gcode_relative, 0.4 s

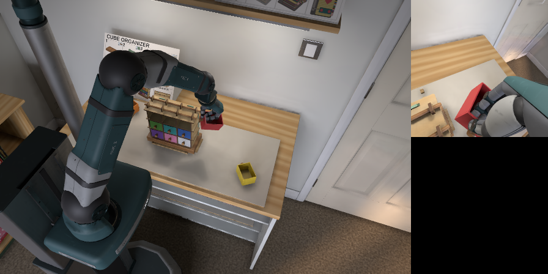R 198 529 268, -47 3 -88, 79 46 -41, 0, tips 15 41 123, 21 55 124, 5 56 125. Base. Camera 448 -251 1108, -19 62 -76, 94 33 3

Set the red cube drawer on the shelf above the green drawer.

G91 G1 X-49.8 Y-73.6 Z18.1 A0.2 B-10.6 C27.2 S0.0
